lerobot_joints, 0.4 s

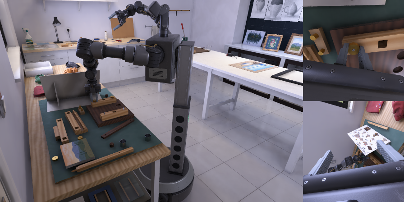R joints 148 61 -113 108 -44 24 -1, 549 -283 591, 60 62 -50, -1 -63 -78, 110. L joints 100 19 -127 98 -55 5 -79, 522 185 90, 0 0 -100, -91 -41 0, 25. Torso joints 793. Base. Camera -204 1394 736, 21 -88 -43, -97 -24 1
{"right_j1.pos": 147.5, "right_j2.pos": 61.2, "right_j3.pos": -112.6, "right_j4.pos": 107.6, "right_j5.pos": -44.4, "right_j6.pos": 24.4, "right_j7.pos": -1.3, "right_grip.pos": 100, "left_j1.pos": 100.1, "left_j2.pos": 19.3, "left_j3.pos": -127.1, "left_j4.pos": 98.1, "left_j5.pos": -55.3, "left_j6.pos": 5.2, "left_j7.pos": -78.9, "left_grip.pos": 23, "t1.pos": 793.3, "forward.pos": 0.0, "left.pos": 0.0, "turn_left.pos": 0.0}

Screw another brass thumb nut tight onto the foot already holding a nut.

{"right_j1.pos": 147.5, "right_j2.pos": 61.2, "right_j3.pos": -112.6, "right_j4.pos": 107.6, "right_j5.pos": -44.5, "right_j6.pos": 24.5, "right_j7.pos": -1.4, "right_grip.pos": 100, "left_j1.pos": 100.2, "left_j2.pos": 19.1, "left_j3.pos": -127.2, "left_j4.pos": 98.1, "left_j5.pos": -55.3, "left_j6.pos": 5.3, "left_j7.pos": -82.2, "left_grip.pos": 16, "t1.pos": 792.9, "forward.pos": 0.0, "left.pos": 0.0, "turn_left.pos": 0.0}
